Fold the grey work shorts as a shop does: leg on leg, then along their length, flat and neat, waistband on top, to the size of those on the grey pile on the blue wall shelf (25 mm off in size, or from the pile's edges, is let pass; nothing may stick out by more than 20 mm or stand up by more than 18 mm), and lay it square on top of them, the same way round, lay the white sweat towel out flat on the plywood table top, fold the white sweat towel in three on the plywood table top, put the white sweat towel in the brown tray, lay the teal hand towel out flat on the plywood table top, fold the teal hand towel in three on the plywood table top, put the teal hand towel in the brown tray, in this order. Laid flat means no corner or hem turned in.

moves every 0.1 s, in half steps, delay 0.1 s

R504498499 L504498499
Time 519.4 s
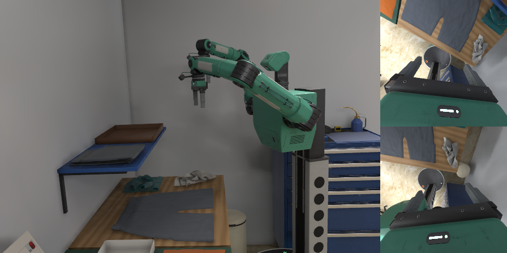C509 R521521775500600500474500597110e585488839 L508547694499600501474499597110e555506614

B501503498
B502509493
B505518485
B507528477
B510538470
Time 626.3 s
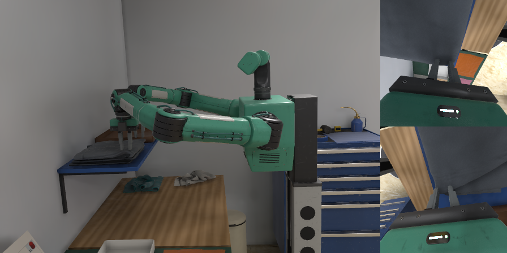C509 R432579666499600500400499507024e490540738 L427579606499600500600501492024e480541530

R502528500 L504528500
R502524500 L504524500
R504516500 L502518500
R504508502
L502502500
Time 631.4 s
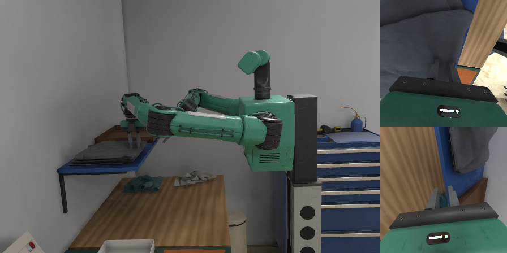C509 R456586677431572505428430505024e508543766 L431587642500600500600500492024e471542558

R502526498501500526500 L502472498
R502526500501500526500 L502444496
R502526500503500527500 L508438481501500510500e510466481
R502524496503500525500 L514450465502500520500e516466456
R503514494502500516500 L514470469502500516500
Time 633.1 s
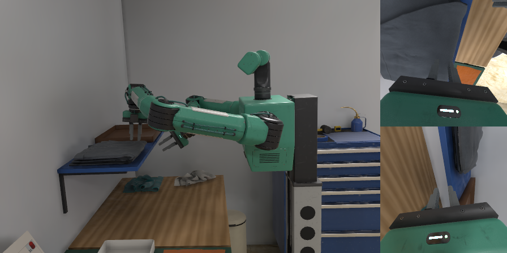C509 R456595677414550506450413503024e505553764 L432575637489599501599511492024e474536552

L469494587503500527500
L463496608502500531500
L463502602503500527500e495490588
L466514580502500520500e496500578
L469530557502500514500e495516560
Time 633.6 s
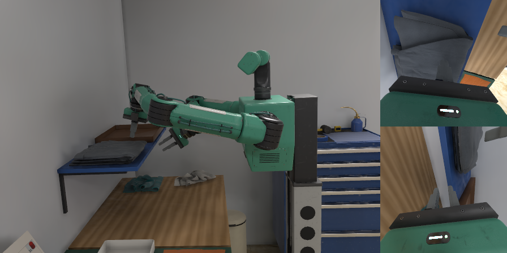C509 R456595677414550506450413503024e505553764 L425575656472596502596528493000e472534568

L482550528501500508500e492532531
L493562507e493532507
L502542498e494526503
L502508496e498510502
L499464496e503486504
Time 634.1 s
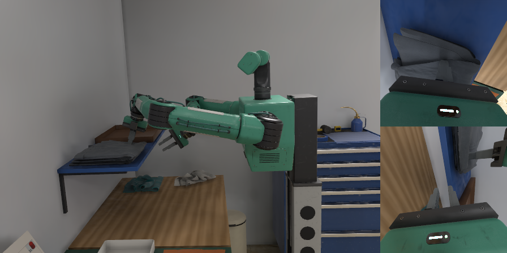C509 R456595677414550506450413503024e505553764 L420586664466594502594534493000e471539575

L485434492
L458450485501500504500
L438492480501500506500
L450540482501500506500
L481558492
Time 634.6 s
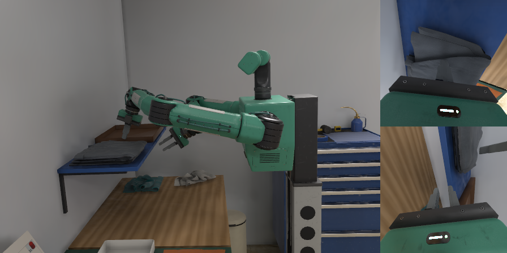C509 R457595677413550506450413503024e505553764 L413578662464593503593536493000e471537576

L500542496
L504506497
L499464496e503480512
L485436492e508466513
L456452481499500506500
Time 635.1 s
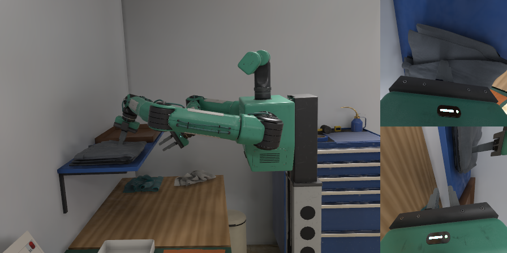C509 R457595677413550506450413503024e505553764 L409584661462593503592538493000e471539575

L433494472501500510500
L446538477501500508500
L479556489
L500544496
L504506497
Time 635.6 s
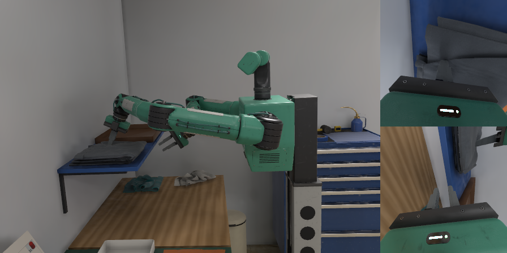C509 R456595677414550506450413503024e505553764 L398585657458591503591542493000e470541576

L499464496
L485436492e506474519
L456454481501500506500e504482515
L433492472501500512500
L449538474
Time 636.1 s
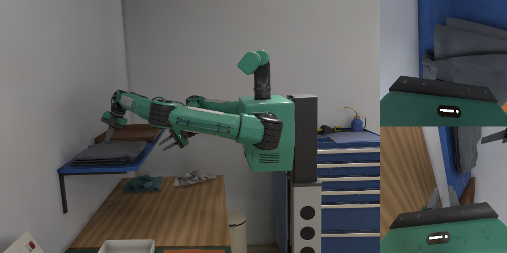C509 R456595677414550506450413503024e505553764 L394578656457590503590543493000e471538577

L479558487
L500542498502500502500
L504508499
L499464496
L485436492
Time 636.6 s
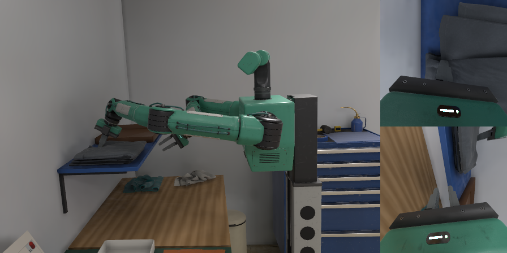C509 R457595677413550506450413503024e505553764 L387586653453588504588547493000e470543576

L456450481501500508500e503484523
L437494472500500514500e500506520
L451538476501500512500
L481558490
L500544496
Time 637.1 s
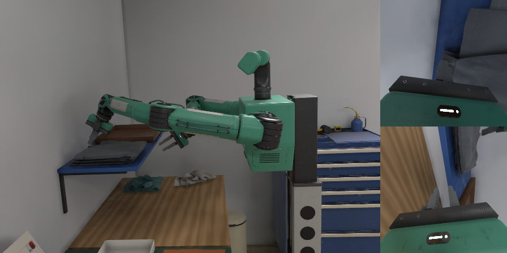C509 R457595677414550506450413503024e505553764 L376581649448585504585552493000e470542579

L504508497
L505462495
L507428489
L529428473500500504500e506460465
L554444456501500506500e508462418
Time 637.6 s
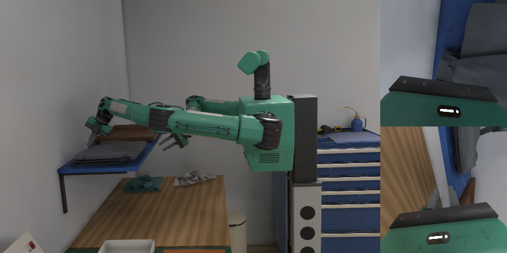C509 R456595677414550506450413503024e505553764 L376580648447585504585553493000e470542578

L572462438e511472397
R503498494 L574472437502500502500e514480403
L550486458
L520496484
L504500500
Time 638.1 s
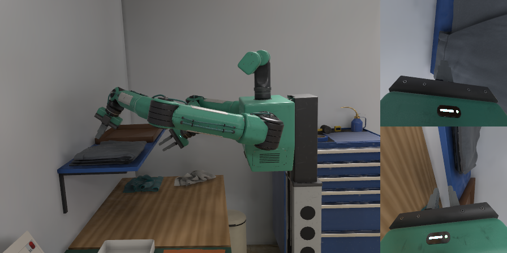C509 R457595676413550506450413503024e505553764 L391570635444582505582557494000e473534555

hold
hold
hold
L534502518498500484526
L563508542498500469500
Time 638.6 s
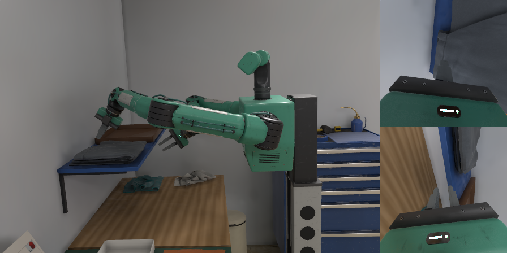C509 R456595677414550506450413503024e505553764 L391570635444583505583556494000e473534555

L578510558496500463500
L578510554497500461500
L577512546497500461500
L576514536497500461500e496508548
L566518522498500464500e495510538
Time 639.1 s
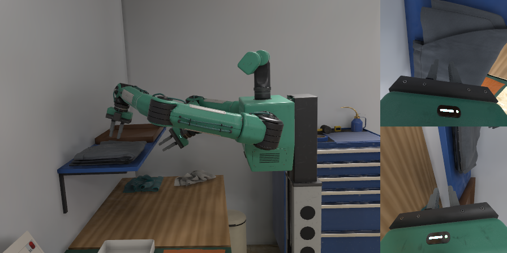C509 R457595677414550506450413503024e505553764 L409573648473596502596527492026e472535567

L553522513498500468500
L538532505499500474500
L524540503498500482500
L512548499
L504552499500500498500
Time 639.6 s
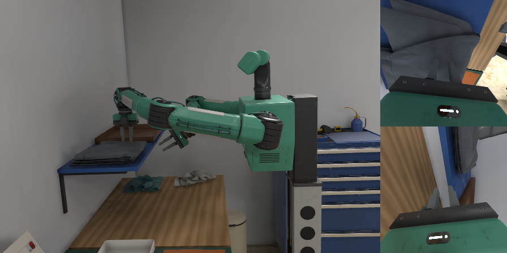C509 R456595677414550506450413503024e505553764 L421581652499600500600501492026e471539573

L502534496
L502508496
L502478498
L501448494e505472511
L499444472e505470491
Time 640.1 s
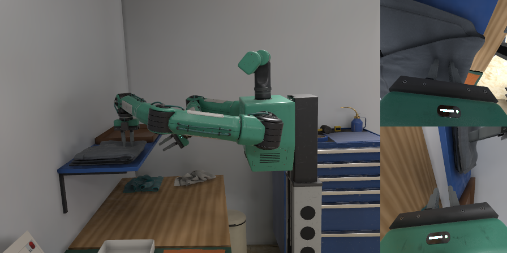C509 R457595677413550506450413503024e505553764 L421585652500600500600500492026e470542573

L500462448e505482462
L500498432
L498528433
L497550457
L500552484
